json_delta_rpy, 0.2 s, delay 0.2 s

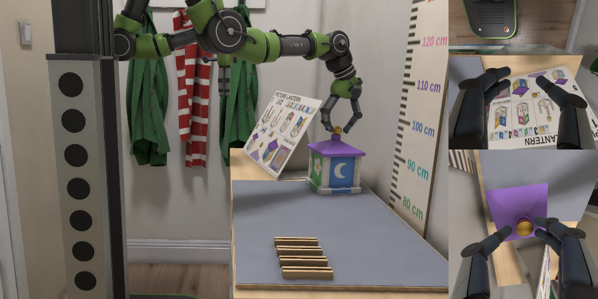R 609 20 203, -14 -2 -99, -98 -14 14, 36, tips 0 -27 145, 12 26 147, -12 26 147. L 273 305 280, 1 0 -100, 9 100 0, 41, tips 0 30 145, 12 -28 147, -12 -28 146. Base. Camera 277 -1116 395, 0 97 -23, 100 1 1

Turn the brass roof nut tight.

{"right": {"grip": 0.22, "thumb": {"thumb_x": 0.0, "thumb_y": 3.6, "thumb_z": 1.0}, "index": {"index_x": 0.0, "index_y": -4.9, "index_z": -0.1}, "middle": {"middle_x": 0.0, "middle_y": -5.6, "middle_z": 0.4}}}
